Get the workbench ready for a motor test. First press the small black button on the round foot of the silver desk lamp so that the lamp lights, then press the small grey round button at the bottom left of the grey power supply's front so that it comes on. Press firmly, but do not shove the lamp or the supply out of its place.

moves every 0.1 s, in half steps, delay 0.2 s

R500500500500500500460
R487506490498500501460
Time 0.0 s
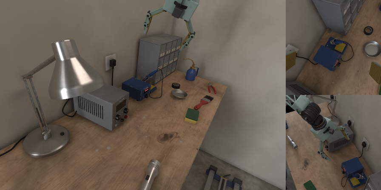C530 R530546464484587547595527483176e563415322

R469514473494498502460
R447524455490496503460
R434530440485494504460
R426534433482494503460
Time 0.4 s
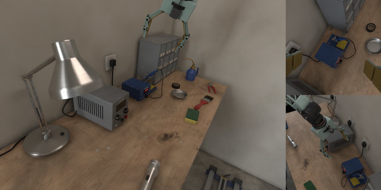C530 R524549459482588544594528483139e561414322

R422534431481492505460
R422536431482492506460
R423536430482492506460
R423536430482494506460
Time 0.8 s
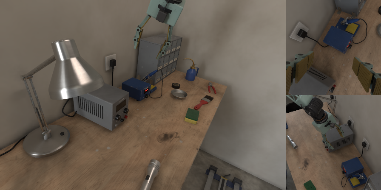C530 R508556445478592533594529484088e555415321

R422536431480494507460
R422536431480492507460
R422536431482492506460
R422538431482494506470
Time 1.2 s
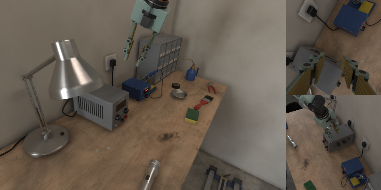C530 R492564430474594521594530484030e549416322

R425540432482494506500
R426542433482494506500
R424542435482494506500
R424546435484496505500
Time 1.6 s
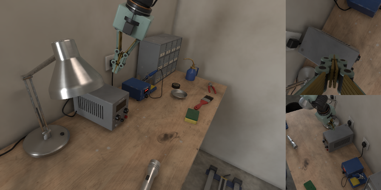C530 R476572416471595510594530484000e542419325

R426548436484496505500
R427550435484494505500
R428556439482496503500
R429560441482496503500
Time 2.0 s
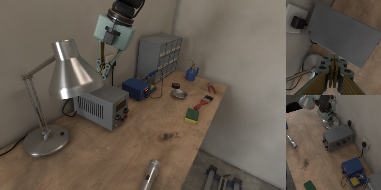C530 R460582403469595499594530484000e532423328

R432564444484496502500
R435568449485498504500
R437572450485498504500
R443570456486498501500
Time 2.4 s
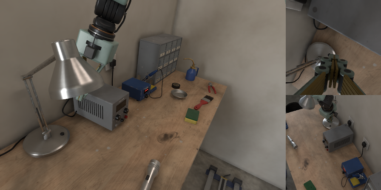C530 R446595391469594488594529482000e520430335

R449566463487500500500
R461556472491500502500
R473544481494500502500
R484528489
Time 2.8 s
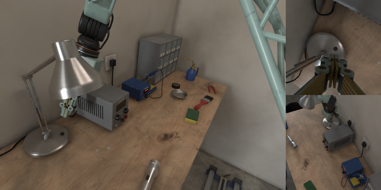C530 R435609383470593480595526481000e508440341

R494512495
R499502498498500501500
hold
hold
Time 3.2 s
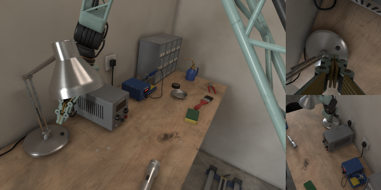C530 R433612382470593479594526480000e506442343

R500504500
R492522499
R485542497
R481550495
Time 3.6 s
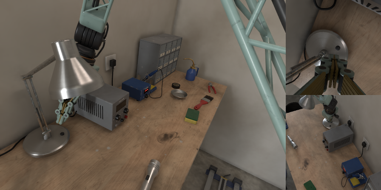C530 R433614382470593478594526480000e505443344

R486546495
R492538499
R494532499
R497524500
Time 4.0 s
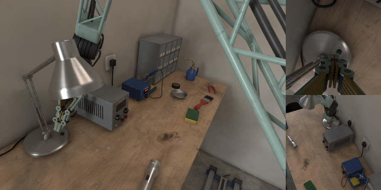C530 R429624381470593478595526480000e499449347

R499518498
R500516500
R500514500
R500512500
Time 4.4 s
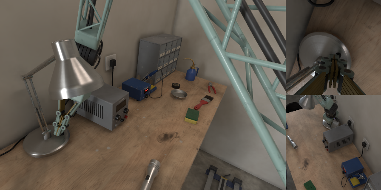C530 R429628381469593478594526480000e498452349

hold
hold
R506482505503494500500
R515452509504488502500
R530418512508482501500
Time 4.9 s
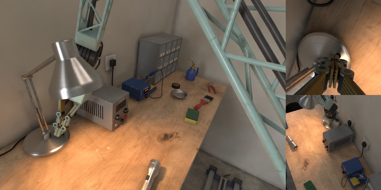C530 R429629381469593478594527480000e497452349

R541402517510478500500
R552398518513478497500
R560404519516478495500
R568410516518480491500
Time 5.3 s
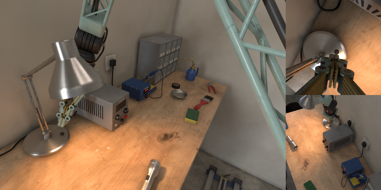C530 R436611384471594481596529495000e509439341

R576416517520480490500
R586424517523482490500
R593434516527482489500
R601446513530482487500
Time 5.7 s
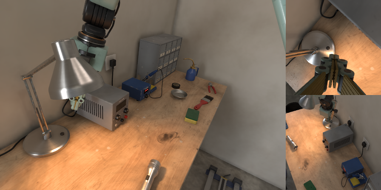C530 R450593387477597491596524513000e522426328

R605458512532482486500
R607474511533482487500
R603488509534480489500
R595506505533478490500
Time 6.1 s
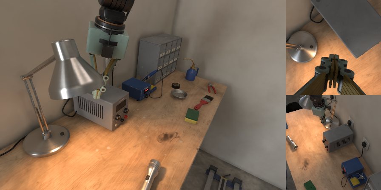C530 R472583390483598509595514529000e536415313

R588518503531478491500
R575532503529476495500
R564542501526474498500
R548548501518474501500
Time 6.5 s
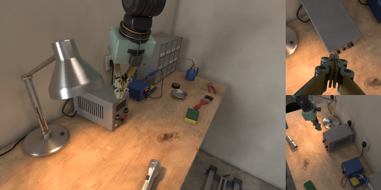C530 R491585391483594529589502546000e544411306

R532548498512476503500
R524542502509478505500
R522554506507476510500
R512572506504472515500
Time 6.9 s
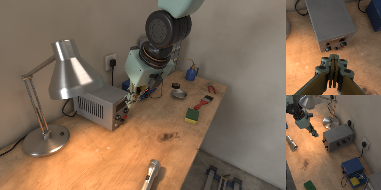C530 R499595391475589537579497561000e546414314

R503582508502470519500
R495578504499472521500
R491572505498474524500
R488566507497476525500
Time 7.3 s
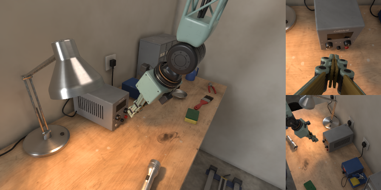C530 R501609392458584533566503575000e547425340

R487556510497480522500
R489542509496486518500
R492528506498490514500
R497512502
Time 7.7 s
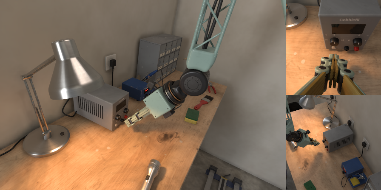C530 R499622393441577524552513584000e552441363

hold
hold
hold
R500502500
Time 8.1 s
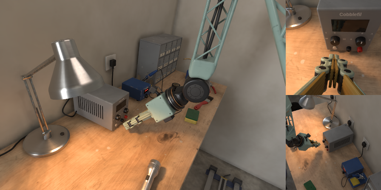C530 R498624394436574522548516586000e553444367

R500502500
R488514504
R475530510
R467534513
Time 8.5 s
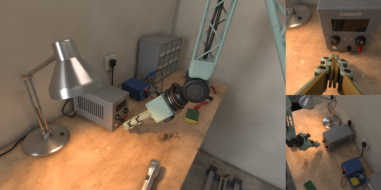C530 R497625394436574522548516586000e552445368

R470524513
R476510511
R481506512
R486502508
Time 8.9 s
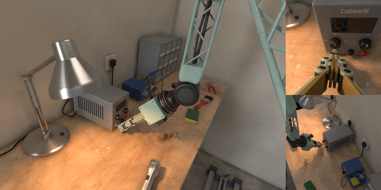C530 R492630396437574521548516586000e547449372

R489500506
R492500503
hold
hold
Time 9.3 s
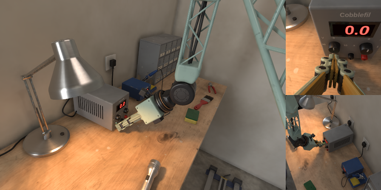C530 R489631398437575522549516586000e545450372

R512494493499500498500
R532486483499500496500
R557468469497500490500
R571454461496500485540
R573436461494500482540
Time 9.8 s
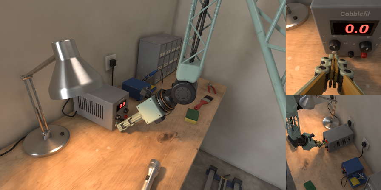C530 R494629395438576521549516586000e549445368

R568428463494500482540
R554430471492500483540
R543438477495500486540
R532454486496500488540
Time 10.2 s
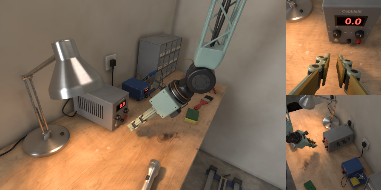C530 R508616387447583519551513585034e557428347

R521466489497498492540
R511482494496498495540
R503494498498500497536
hold
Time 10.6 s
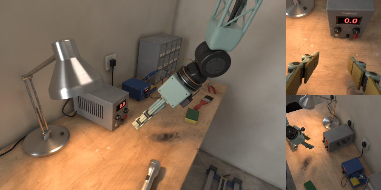C530 R514606384452586517551512585091e561421335

hold
hold
hold
hold
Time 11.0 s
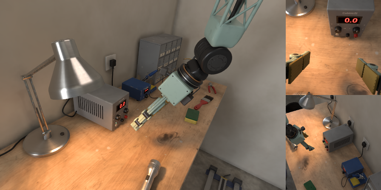C530 R514606384453587516552512585120e560420334

hold
hold
hold
hold
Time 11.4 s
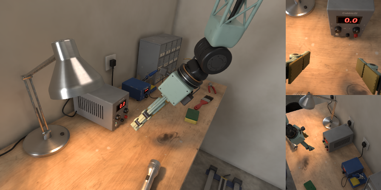C530 R514606384453587516552512585120e560420334

hold
hold
hold
hold
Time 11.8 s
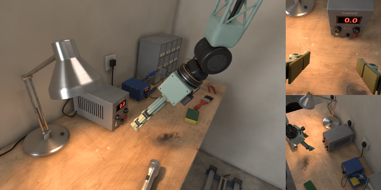C530 R514606384453587516552512585120e560420334

done
